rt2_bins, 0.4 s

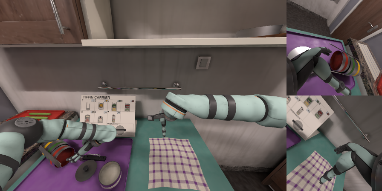R 526 -72 246, 0 0 -100, 100 0 0, 81, tips 13 -10 103, 18 89 104, 3 90 105. L 501 382 120, 38 90 -20, 81 -22 55, 81, tips 13 25 95, 18 -103 96, 4 -104 97. Base. Camera 171 4 578, 90 4 -43, 4 -100 -1

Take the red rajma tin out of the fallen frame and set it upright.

0 128 128 128 128 128 128 0 128 128 128 128 128 128 128 128 128 105 145 97 131 135 123 0 128 128 128 128 128 128 128 128 128 128 128 128
